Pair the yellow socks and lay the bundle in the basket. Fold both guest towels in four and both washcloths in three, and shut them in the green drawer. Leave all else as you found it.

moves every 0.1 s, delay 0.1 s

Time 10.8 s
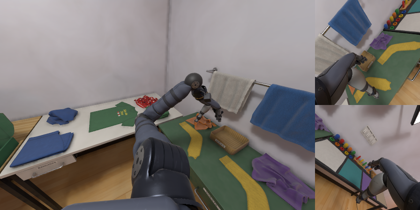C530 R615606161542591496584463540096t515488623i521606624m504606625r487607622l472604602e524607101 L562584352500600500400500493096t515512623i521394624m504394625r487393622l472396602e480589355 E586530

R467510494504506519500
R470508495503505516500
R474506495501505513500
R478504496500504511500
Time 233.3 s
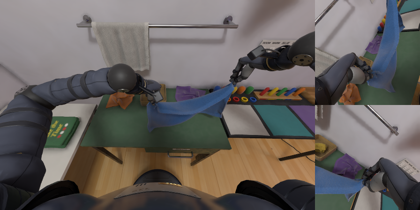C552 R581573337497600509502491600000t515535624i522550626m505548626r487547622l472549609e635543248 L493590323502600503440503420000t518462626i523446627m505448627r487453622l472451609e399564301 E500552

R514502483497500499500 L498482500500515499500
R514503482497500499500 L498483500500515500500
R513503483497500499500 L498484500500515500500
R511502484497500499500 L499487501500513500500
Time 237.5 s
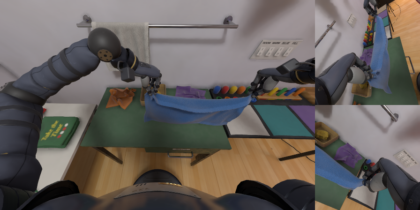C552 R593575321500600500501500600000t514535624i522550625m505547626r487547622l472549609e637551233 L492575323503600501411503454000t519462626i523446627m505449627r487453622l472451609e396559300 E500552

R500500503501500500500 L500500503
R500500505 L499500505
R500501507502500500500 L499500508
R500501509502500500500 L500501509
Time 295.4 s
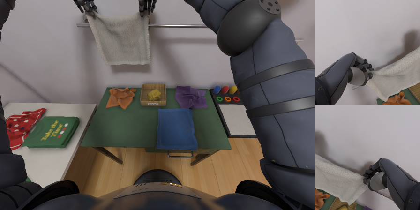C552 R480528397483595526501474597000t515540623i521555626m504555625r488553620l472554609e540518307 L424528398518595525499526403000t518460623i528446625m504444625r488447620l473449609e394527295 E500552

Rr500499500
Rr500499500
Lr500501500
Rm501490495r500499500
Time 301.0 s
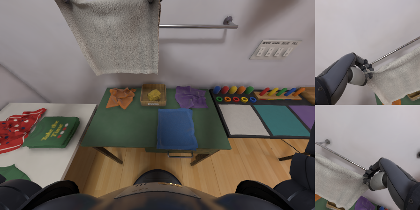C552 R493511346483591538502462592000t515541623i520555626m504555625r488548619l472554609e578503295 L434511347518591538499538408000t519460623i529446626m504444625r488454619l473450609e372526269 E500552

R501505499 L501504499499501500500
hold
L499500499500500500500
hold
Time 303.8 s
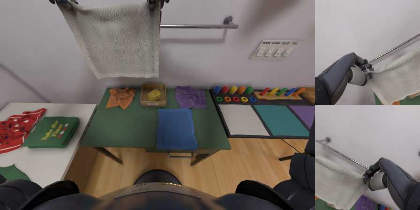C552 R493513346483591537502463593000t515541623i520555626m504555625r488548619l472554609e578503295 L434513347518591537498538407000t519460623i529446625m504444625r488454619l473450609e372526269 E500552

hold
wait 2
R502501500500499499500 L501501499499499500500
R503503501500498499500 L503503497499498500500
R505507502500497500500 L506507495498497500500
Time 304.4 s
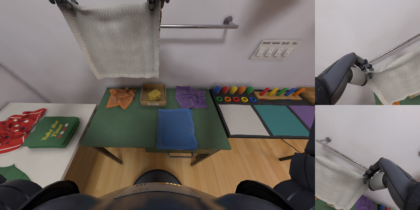C552 R493513346483591537501462593000t515541623i520555626m504555625r488548619l472554609e578504295 L434513347518591536499537407000t519460623i529446625m504444625r488454619l473450609e372526269 E500552

R508511502500496500500 L508511493497496500500
R510515503500494499500 L510514491496494501500
R512518505500493498500 L512518489494492501500
R513521506500492498500t504532484 L515521488493491500500
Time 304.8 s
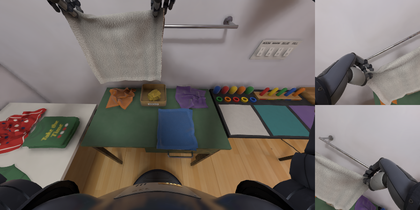C552 R496518347482592536494463593000t515541623i520555626m504555625r488548619l472554609e584508296 L437518344515593534505533406000t519460623i529446625m504444625r488454619l473450609e373526270 E500552

R513523506500492499500e522517498 L516522487493490500500
R513523507500491499500i499477490 L516523488493490501500
R512523507500491498500m500489495 L516523488493491501500m500510496e510491510
R511524508501491498500 L516523489493491500500t502468484e511492511
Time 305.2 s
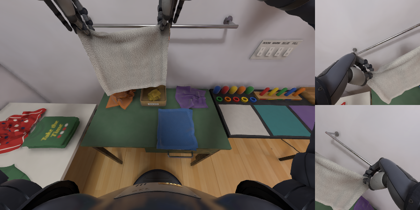C552 R502528350480592534482463591000t515541624i520556627m504555625r488547619l472554609e593516296 L444528338511596526520523405000t518460623i529447625m504444625r488454619l473450609e376523274 E500552

R511524508501491498500t504532483i499476489 L515523491493490500500e514492513
R510524509500491498500 L515524492493490501500m501510495
R509524509500491499500 L516524493493490501500t502467483i491518492m502511495
R509524509501491499500 L517525494493490500500l500501500e517493516
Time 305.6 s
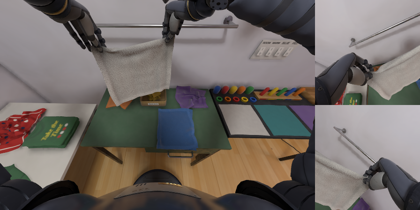C552 R506539354478592531468463587000t515541624i520555627m503554626r488547619l472554609e600525295 L451538334507598517534514407000t517460624i529447625m503444626r488454619l473450609e382519280 E500552

R509524509501492499500 L517524495494490499500i494521491e517486510
R508524510501492499500 L516524495494491499500i501522490e517482505
R507524510502491499500 L515524495494491498500i502522490e517488508
R506525511502491499500 L516524495494490498500i500522490e518495513
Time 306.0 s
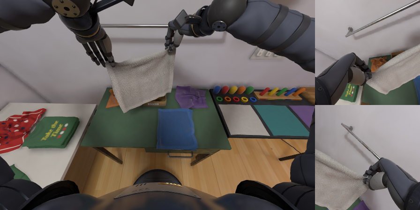C552 R509550358475592530456462581000t516541624i520555627m503554625r488547619l472554609e605533294 L458550331506599509547505412000t515460624i519445626m504444626r488454619l472451609e390514284 E500552

R506525512502491500500 L516525496494490498500e520493512
R506526512502491500500 L516525497494490499500e521491511
R506525512502491500500 L517524497494491499500e521496513
R506525512502491499500 L517525497494491498500e521503516
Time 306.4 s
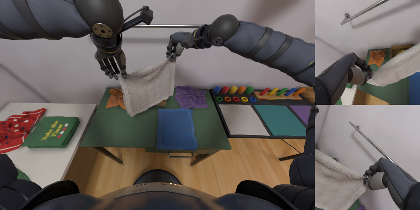C552 R512563364472592529443460572000t516541624i520555627m503553625r488547619l472554609e609542293 L467563329508600500562495422000t516460624i522445626m505444626r488454619l472451609e401511291 E500552

R505525513502491499500 L516525498494490498500e520506516
R503523513502491500500 L515524498494491498500
R503521512502492500500 L514521499495492499500
R502517509501494499500 L512517499496494499500
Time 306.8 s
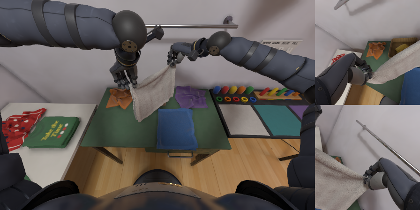C552 R514572369469591527435459564000t516541624i520555627m503553625r488547619l472554609e609547293 L473572328511599493571487431000t516460624i523446626m505444626r488454619l472451609e407513297 E500552

R501513507501495499500 L509513499497495499500
R501509504 L505509499498496499500
R500506502501498500500 L503505499
L501502499
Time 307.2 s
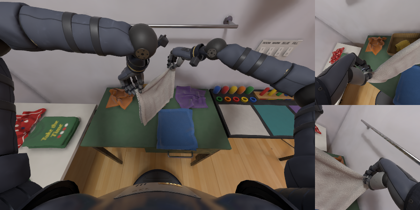C552 R515579372468591526430458558000t516541624i520555627m503553625r488547619l472554609e608551294 L477579328513599489576483438000t516460624i523446626m505444626r488454619l472451609e413516301 E500552

R500500500
hold
hold
L500500500
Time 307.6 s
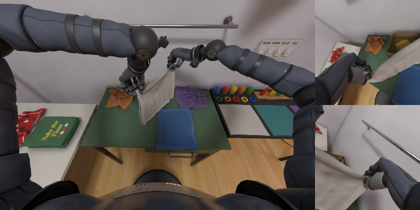C552 R515579372467591526429458557000t516541624i520555627m503553625r488547619l472554609e608552295 L478579328513599489577483438000t516460624i523446626m505444626r488454619l472451609e413516301 E500552

hold
B500500504
B500500513
B500500526
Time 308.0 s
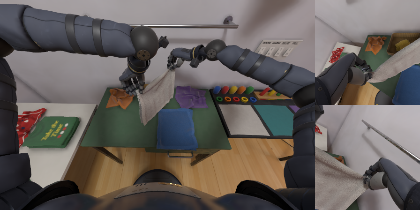C552 R515579372467591526429458557000t516541624i520555627m503553625r488547619l472554609e608552294 L478579328513599489576483438000t516460624i523446626m505444626r488454619l472451609e413516301 E500552

L498500499 B500500539
R497500500 L497500499 B500500550
R497500500 B500500559
R498499500 B500500565
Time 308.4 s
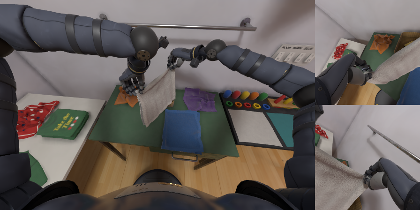C552 R515579372467591526429458557000t516541624i520555627m503553625r488547619l472554609e608552294 L478579328513599489577483438000t516460624i523446626m505444626r488454619l472451609e413516301 E500552

R499499500 L499499499500499500500 B500500570
B500500573
B500500575
B500500573
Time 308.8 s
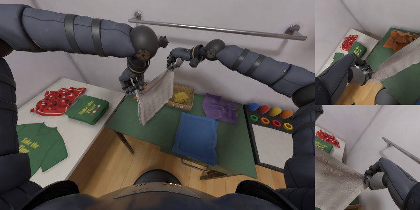C552 R514579372467591526429458557000t517541624i520555627m503552625r488547619l472554609e605552298 L477579327514599490577483439000t515460624i523446626m505444626r488454619l472451609e410516298 E500552

B500500569
L500500499 B500500563
B500500555
B500500545
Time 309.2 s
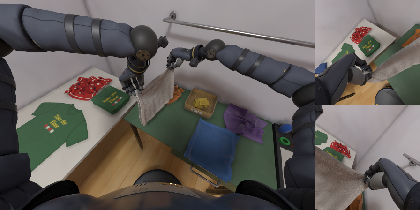C552 R514579372467591526429458557000t517541624i520555627m503552625r488547619l472554609e608552295 L478579327514599490577483439000t515460624i523446626m505444626r488454619l472451609e413516301 E500552

B500500533
R502500500 B500500521
R503500500 L502500500 B500500509
L503499500500501500500
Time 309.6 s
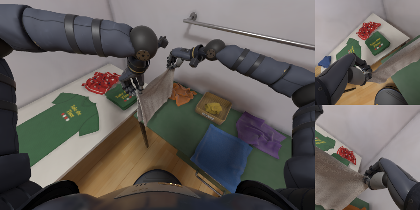C552 R514579372468591526429458557000t517541624i520555627m503552625r488547619l472554609e608552295 L478579327514598490577483439000t515460624i523446626m505444626r488454619l472451609e413516301 E500552

hold
hold
hold
hold
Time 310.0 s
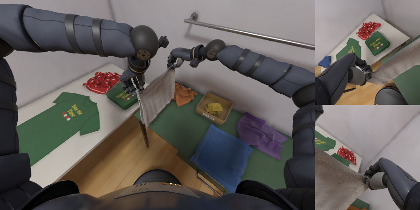C552 R515579373467591526429458557000t517541624i520555627m503552625r488547619l472554609e608552295 L478579328514599489576483438000t515460624i523446626m505444626r488454619l472451609e413516301 E500552

hold
hold
hold
hold
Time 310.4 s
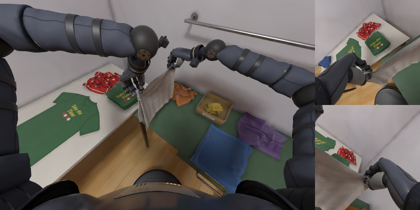C552 R515579373467591526429458557000t517541624i520555627m503552625r488547619l472554609e608552295 L478579328514599489576483438000t515460624i523446626m505444626r488454619l472451609e413516301 E500552

hold
hold
hold
hold
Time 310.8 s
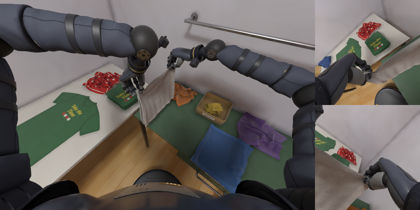C552 R515579373467591526429458557000t517541624i520555627m503552625r488547619l472554609e608552295 L478579328514599489576483438000t515460624i523446626m505444626r488454619l472451609e413516301 E500552

hold
hold
hold
hold
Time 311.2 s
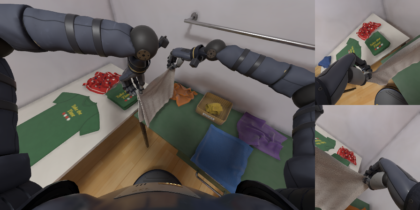C552 R515579373467591526429458557000t517541624i520555627m503552625r488547619l472554609e608552295 L478579328514599489576483438000t515460624i523446626m505444626r488454619l472451609e413516301 E500552

hold
hold
hold
hold
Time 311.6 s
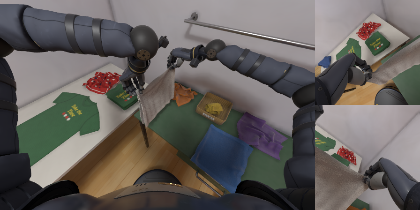C552 R515579373467591526429458557000t517541624i520555627m503552625r488547619l472554609e608552295 L478579328514599489576483438000t515460624i523446626m505444626r488454619l472451609e413516301 E500552

hold
hold
hold
hold
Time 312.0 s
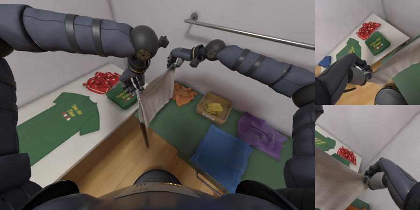C552 R515579373467591526429458557000t517541624i520555627m503552625r488547619l472554609e608552295 L478579328514599489576483438000t515460624i523446626m505444626r488454619l472451609e413516301 E500552

hold
hold
hold
hold
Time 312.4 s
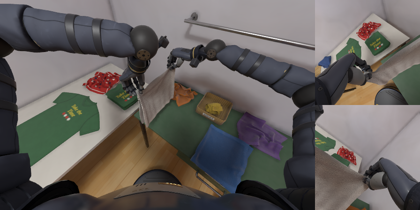C552 R515579373467591526429458557000t517541624i520555627m503552625r488547619l472554609e608552295 L478579328514599489576483438000t515460624i523446626m505444626r488454619l472451609e413516301 E500552

hold
hold
hold
hold
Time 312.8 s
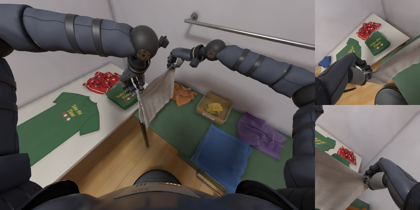C552 R515579373467591526429458557000t517541624i520555627m503552625r488547619l472554609e608552295 L478579328514599489576483438000t515460624i523446626m505444626r488454619l472451609e413516301 E500552

hold
hold
hold
hold
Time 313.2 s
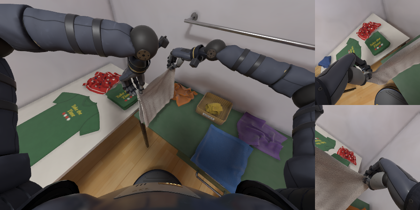C552 R515579373467591526429458557000t517541624i520555627m503552625r488547619l472554609e608552295 L478579328514599489576483438000t515460624i523446626m505444626r488454619l472451609e413516301 E500552

hold
hold
hold
R500500501 L500501501
R499502503 L499502503
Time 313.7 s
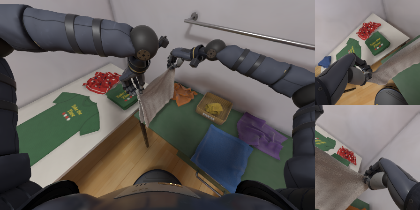C552 R515579373467591526429458557000t517541624i520555627m503552625r488547619l472554609e608552295 L478579328514599489576483438000t515460624i523446626m505444626r488454619l472451609e413516301 E500552

R499504505500500501500 L498503506
R499505508501500501500 L497505509
R499507510502501501500 L497507511499500499500
R498508512502501502500 L498509512
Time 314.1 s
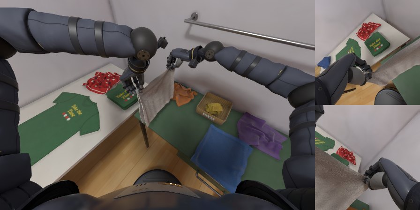C552 R514582376466590528430456557000t517541624i520555627m503552625r488547619l472554609e606554296 L477581332514598489576482438000t515460624i523446626m505444626r488454619l472451609e412518302 E500552

R499511512 L498511513499501499500
R501513512502500502500 L499513513
R501515510503501503500 L500516511499500499500
R502517507503501503500 L501517508
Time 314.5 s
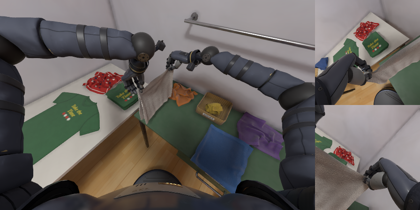C552 R514587381464588530432453556000t517541624i520555627m503552625r488547619l472554609e604557297 L477587337515598487576480437000t515460624i523446626m505444626r488454619l472451609e413521303 E500552

R504519502 L502518502499500499500
R505519496 L505519496499500498500
R509519491 L509520491
R513520488e512507488 L513520488499500499500e510507506
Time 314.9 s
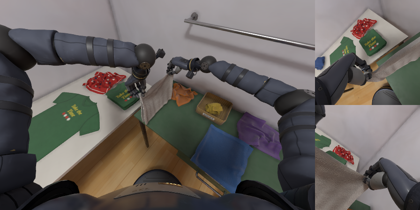C552 R516595381462587532433450555000t517541624i520556627m503552625r488547619l472554609e605563296 L478595337517597486575478438000t515460624i523446626m505444626r488454619l472451609e413526305 E500552

R516520488e513506487 L515520487e511507506
R515519488e512508487 L515519487499500499500e511508506
R514520488e511509487 L513519488
R513519489e510509487 L512519489
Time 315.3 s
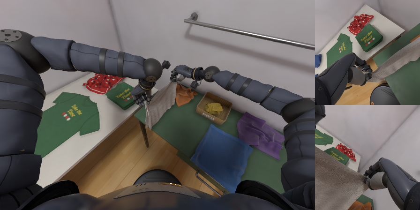C552 R522604376462587532433450555000t517541624i520556627m503552625r488547619l472554609e610566290 L485604331518597485575476438000t515460624i523446626m505444626r488454619l472451609e418530308 E500552

R513519489e509508488 L513519488
R513518489499500500500 L514518488
R514518488499500499500 L514518488
R514518488 L513518488
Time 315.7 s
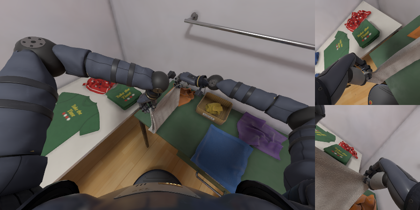C552 R529613370463587531433451556000t517541624i520556627m503552625r488547619l472554609e615571283 L492613326518597484575476438000t515460624i523446626m505444626r488454619l472451609e426536311 E500552

R514518488 L513518488
R513518488 L514518488
R514517489499500499500 L514517488
R514517488 L514517488
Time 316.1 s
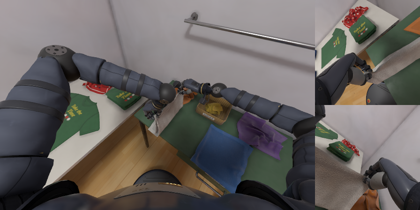C552 R534621365463587531433452556000t517541624i520556627m503552625r488547619l472554609e618574279 L497621321518597484575476438000t515460624i523446626m505444626r488454619l472451609e431540313 E500552

R514517488 L514517488
R514518488 L514517488e517510502
R514518488499500499500 L514518487e519509501
R514518488 L514518487501500500500
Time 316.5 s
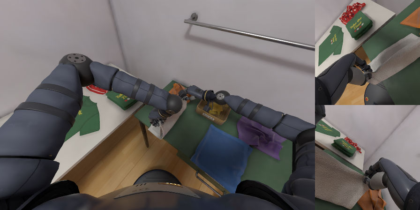C552 R541629360464588531432453556000t517541624i520555627m503552625r488547619l472554609e621579272 L504629316518597484575476438000t515460624i523446626m505444626r488454619l472451609e439546314 E500552

R514517488499500499500 L514517488501500501500
R514516489499500498500e503502492 L514516488501500501500e517521499
R514517488e504503489 L514517487501500501500e515529498
R514518488499500499500e503506487 L514518488501500501500e514531497
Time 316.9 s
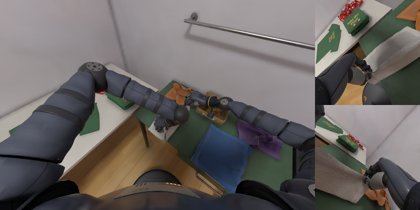C552 R547636355466589529431455557000t517541624i520555627m503552625r488547619l472554609e623581266 L510636311517598486575478438000t515460624i523446626m505444626r488454619l472451609e448552314 E500552

R514518488498500498500e503506487 L514517488501500501500e515531495
R514517488498500498500e502505488 L515517487502500502500e515531494
R515517488 L515517487e515529492
R515516489499500499500 L515517487501500501500e514530490
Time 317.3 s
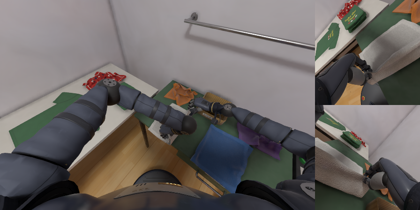C552 R554644349468591527430458558000t517541624i520555627m503552625r488547619l472554609e624583260 L516644305514598488575481437000t515460624i523446626m505444626r488454619l472451609e454566312 E500552

R514516489498500498500 L514516488501500501500e514529489
R513515489 L513515488502500501500e513527488
R512514490499500499500 L512514489e512526487
R511513491499500498500 L511513490501500501500e510523487
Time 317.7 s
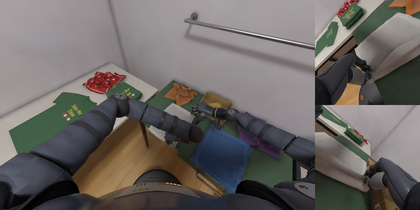C552 R560651344469592526430460559000t517541624i520555627m503552625r488547619l472554609e625585255 L523651300513599490576484437000t515460624i523446626m505444626r488454619l472451609e461578307 E500552

R509511492 L509511492e509518489
R508509493 L508509493501500501500e508514491
R506507495 L506507495e506512492
R505505497499500499500 L505505496e504511493
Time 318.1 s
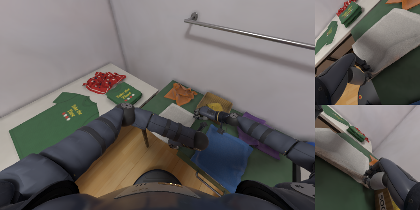C552 R564656341471592525429461559000t517541624i520555627m503552625r488547619l472554609e626587251 L527656297511599491576486437000t515460624i523446626m505444626r488454619l472451609e466588301 E500552

R503505498 L504504497e502509494
R502503499 L502503498e501508495
R501502499
hold
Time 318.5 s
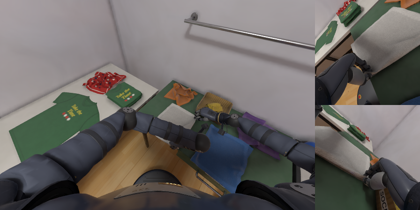C552 R565657340471593524429462559000t517541624i520555627m503552625r488547619l472554609e626587251 L528657296511599491576486437000t515460624i523446626m505444626r488454619l472451609e466591299 E500552

hold
hold
R500499500t502528486i499480491m501494497r500503501l500502501 L501501499t504472486i497517492m500509495r500497501l499498501e500504498
R501499499t500508495i500497497m501506499r499513503l498510502 L501500498t502491496i498502498m499497498r500490502l498491501e499507496
R501499499t498484501i500514500m501515500r499524503l499518501 L501500498t501514501i499482501m499489499r499480502l499479501e499507496
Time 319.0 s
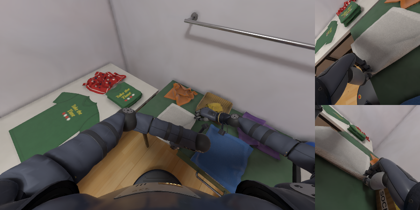C552 R566657340471593524429462559000t518541624i522556627m503552625r488549620l472556609e626587251 L528657296511599491576486437000t514460624i522446626m505444626r488452620l472449610e466592299 E500552

R501499499t497475501i499517499m501519500r500525501l500517500 L501499499t501523501i499480500m500485500r500477501l500477500e499506496
R501498500t498473501i499519498m501516500 L500499499t501526501i499479499m500484500r500484500l501484499e499507496
R501498499t499486500i500511499m500511500l501508499 L500498499t500514500i500490499m500489500r500489500l501492499e499506496
R500498499t500497500i500504500 L501498499t500504500i500497499r500494500l501494499e500506496
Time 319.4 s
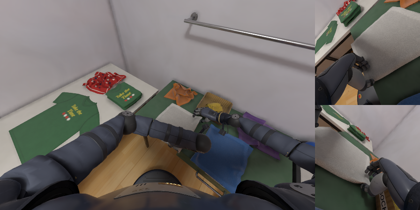C552 R566657340471593524429463559041t515517624i521575625m504573625r487576622l472574610e626586251 L529657295511599491576486437042t515482624i521424626m504427625r488428621l471426610e466595297 E500552

R501498499 L501499499e500506496
R501498499 L501498499i500501500e500506496
R501498499l500501500 Le500505496
hold
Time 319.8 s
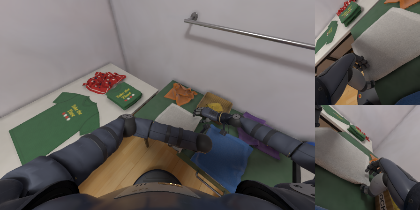C552 R567656339471593524429463559044t515517624i521576625m504576625r487577622l472578609e627585250 L529656295511599491576486437045t515483624i521424625m504423625r488424621l472421609e465597295 E500552

L500500500
R499500500
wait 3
R500497500 L500497500
R500495500 L500495500e500502499
